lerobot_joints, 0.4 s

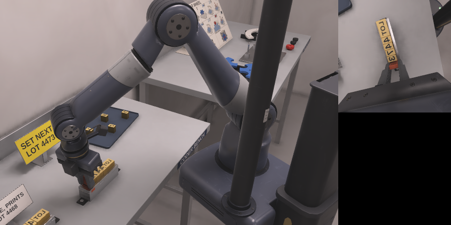R joints -69 47 81 -10 61 141, 259 419 59, 9 -19 -98, -92 -39 -1, 21. Torso joints 544. Base. Camera -456 751 740, 65 -56 -51, -63 -77 4
{"j1.pos": -68.7, "j2.pos": 47.3, "j3.pos": 80.6, "j4.pos": -10.1, "j5.pos": 60.9, "j6.pos": 141.5, "grip.pos": 19, "t1.pos": 543.9, "forward.pos": 0.0, "left.pos": 0.0, "turn_left.pos": 0.0}

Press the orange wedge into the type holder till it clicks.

{"j1.pos": -68.7, "j2.pos": 48.3, "j3.pos": 80.6, "j4.pos": -10.2, "j5.pos": 60.1, "j6.pos": 141.7, "grip.pos": 9, "t1.pos": 543.0, "forward.pos": 0.0, "left.pos": -0.1, "turn_left.pos": 0.0}
